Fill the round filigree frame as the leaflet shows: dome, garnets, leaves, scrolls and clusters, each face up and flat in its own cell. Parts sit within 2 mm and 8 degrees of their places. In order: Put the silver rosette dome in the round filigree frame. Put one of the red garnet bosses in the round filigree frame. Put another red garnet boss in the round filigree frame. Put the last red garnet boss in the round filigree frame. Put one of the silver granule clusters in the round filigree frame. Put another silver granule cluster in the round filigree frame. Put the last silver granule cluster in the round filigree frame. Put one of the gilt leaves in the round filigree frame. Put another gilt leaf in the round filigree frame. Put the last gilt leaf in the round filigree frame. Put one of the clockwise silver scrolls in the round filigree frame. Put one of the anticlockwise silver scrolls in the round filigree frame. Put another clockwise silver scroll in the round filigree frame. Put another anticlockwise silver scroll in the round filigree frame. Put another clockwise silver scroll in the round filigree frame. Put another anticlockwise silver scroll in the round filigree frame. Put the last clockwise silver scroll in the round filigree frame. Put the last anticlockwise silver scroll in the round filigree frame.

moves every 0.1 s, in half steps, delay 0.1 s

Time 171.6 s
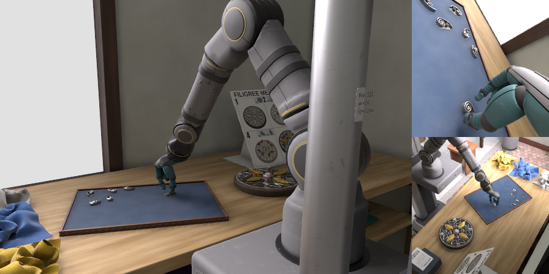C512 R475586484509599511432497574014t513521604i513558606m506537562e522485415

R502516501
hold
hold
hold
hold
Rt500502500i500496500
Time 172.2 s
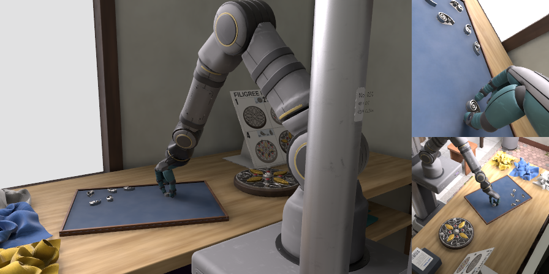C512 R475589484509599511434497575013t513521604i513558606m506537562e519486414

Rt500504500i500494500
Ri500493500
Rt500505500
Rt500505500
Rt500501500i500497499
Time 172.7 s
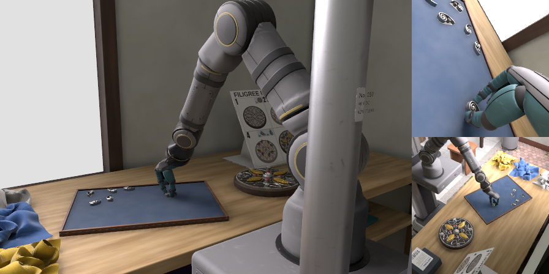C512 R476589484509599511434498575008t512524605i513551606m506537562e519486414

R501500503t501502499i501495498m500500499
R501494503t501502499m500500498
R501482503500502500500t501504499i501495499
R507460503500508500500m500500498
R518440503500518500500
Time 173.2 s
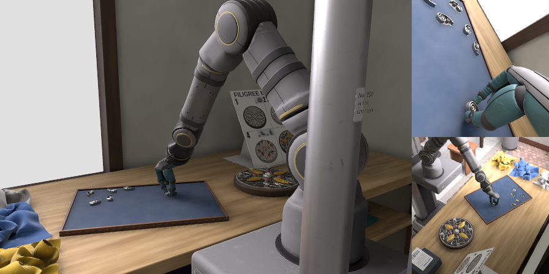C512 R476588484509599511434498575007t513523605i513550605m506537561e519486414

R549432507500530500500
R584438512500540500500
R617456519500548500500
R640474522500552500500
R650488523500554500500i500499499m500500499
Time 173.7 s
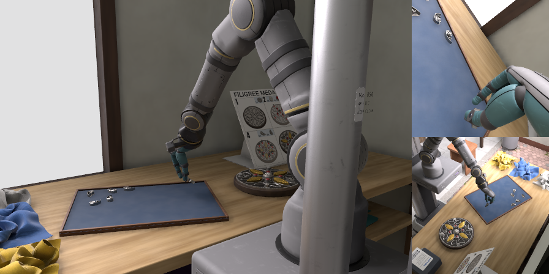C512 R488577486511599509452497588004t513526604i514547605m506537560e525480408

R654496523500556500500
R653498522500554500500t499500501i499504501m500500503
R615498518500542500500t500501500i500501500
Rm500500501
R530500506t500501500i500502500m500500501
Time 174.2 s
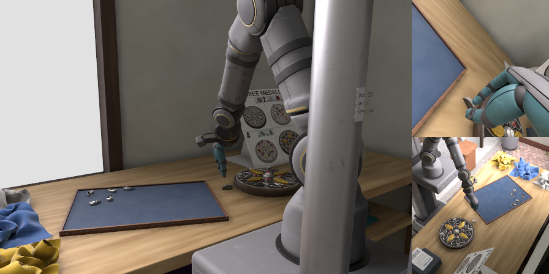C512 R515576489513599505483497598002t513527604i514548605m506537562e528478405

hold
hold
hold
R500502504499502502500t500498500i500502500
R501502507499506502500t500493500i499507500
R503506514500510504500
